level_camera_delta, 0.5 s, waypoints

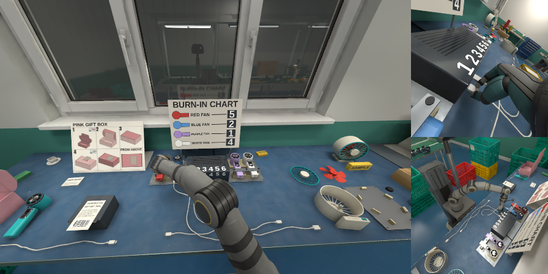R -72 562 479, 5 96 27, 100 -5 -1, 3, tips 11 29 104, 13 50 105, 6 38 52. Base. Camera 618, 0 53 85, 100 0 0

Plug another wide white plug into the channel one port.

R498502512501501500497t509535480i509463475m500500501 B500500500
